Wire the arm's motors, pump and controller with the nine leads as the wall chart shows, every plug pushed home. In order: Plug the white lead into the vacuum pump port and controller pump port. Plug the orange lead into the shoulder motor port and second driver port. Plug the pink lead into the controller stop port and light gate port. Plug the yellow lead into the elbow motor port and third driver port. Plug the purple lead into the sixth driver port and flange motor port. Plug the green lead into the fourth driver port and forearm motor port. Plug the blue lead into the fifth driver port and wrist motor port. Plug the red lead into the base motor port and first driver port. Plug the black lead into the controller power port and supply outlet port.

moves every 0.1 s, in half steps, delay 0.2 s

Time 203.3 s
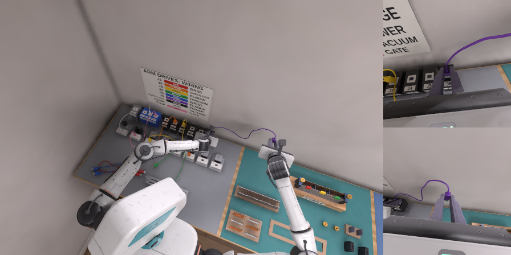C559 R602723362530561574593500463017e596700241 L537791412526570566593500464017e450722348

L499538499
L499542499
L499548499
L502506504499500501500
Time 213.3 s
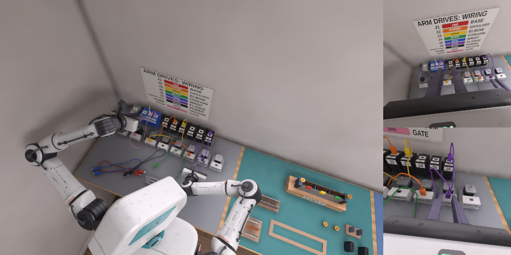C559 R517796363527563573592506461027e565719302 L444711390526572565593500464027e358692334

R415498444465512552500e514510491
R417502448463512550500e510516493
R417504451460514551500e508518494
R418506453457516548500e503528497
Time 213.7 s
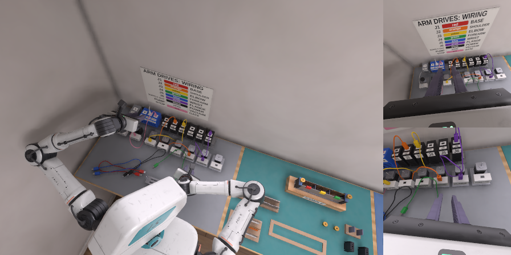C559 R499793350505584554582528450027e568720300 L443711390526572565593500464027e358692334

R421504453456516544500e497536500
R419502451453516541500e490536505
R421504450451518537500e485538507
R419504448450518535500
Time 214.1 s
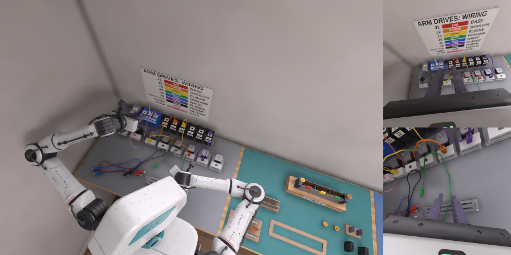C559 R481793340478594526563534430027e567726300 L444711390526572565593500464027e358692334

R415508447447516533500
R418518450448514528500
R428534454451514523500
R448542465462510517500
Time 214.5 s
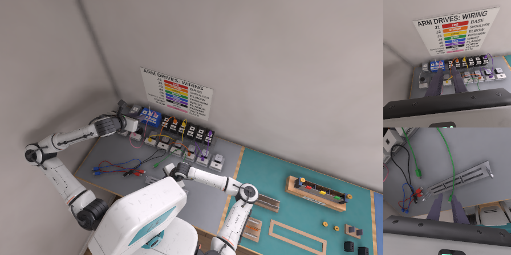C559 R463795329456590494546517413027e560737302 L444711390526572565593500464027e358692334

R475538482480504509500
R494528494493502504500
hold
hold
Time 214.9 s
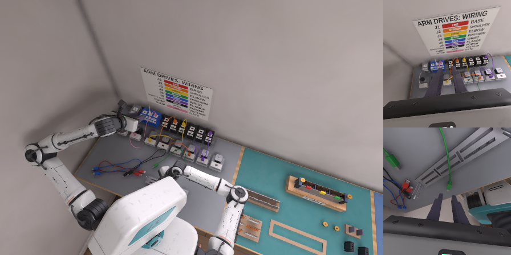C559 R454803323446581477539500408027e556747302 L443711390526572565593500464027e358692334

R501500501501500499500
hold
R500504500
R499514499500500497500
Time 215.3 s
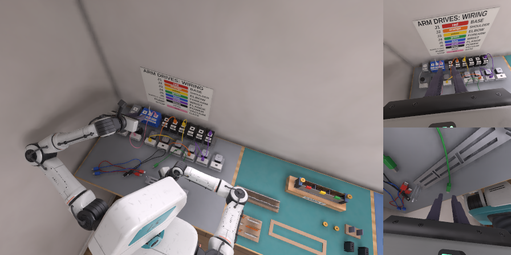C559 R454804323446581477539500408027e556747302 L443711390526572565593500464027e358692334

R499524499501500496500
R500532497503498494500
R501534499
R500530500
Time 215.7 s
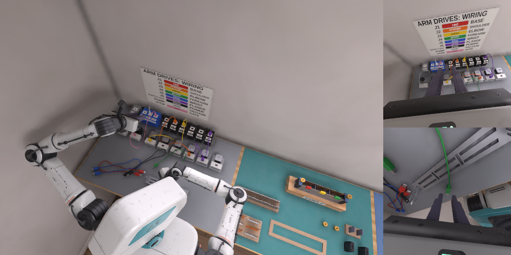C559 R454807323448582478539500408027e555748302 L443711390526572565593500464027e358692334

R500524500
R500518500
R500512500
hold
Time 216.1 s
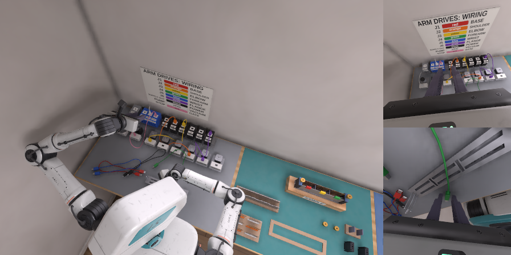C559 R454814322449583478540500408027e554750301 L443711390526572565593500464027e358692334

hold
R500498500500500500473
hold
R500500500
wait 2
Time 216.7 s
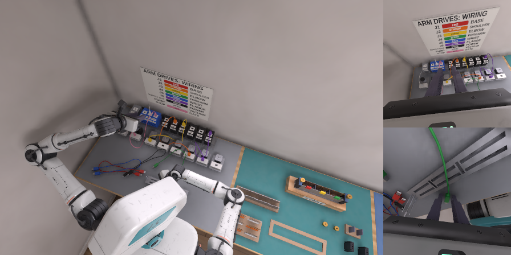C559 R454815322449583478540500408027e554751301 L443711390526572565593500464027e358692334

hold
hold
hold
R500478500
R500452503
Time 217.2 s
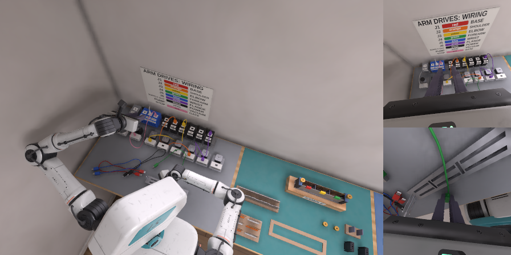C559 R454815322449583478540500408013e554751301 L443711390526572565593500464027e358692334

R503420508503500503500
R506394514507498507500
R508384518512498514500
R506382522515496519500
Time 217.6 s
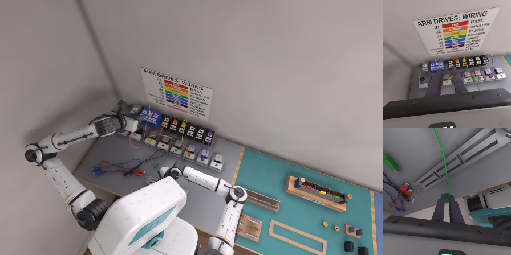C559 R454798324447583480540504409013e557743303 L443711390526572565593500464027e358692334

R508382527519496524500
R508382529523496525500
R509382531525496526500
R509382531528496526500
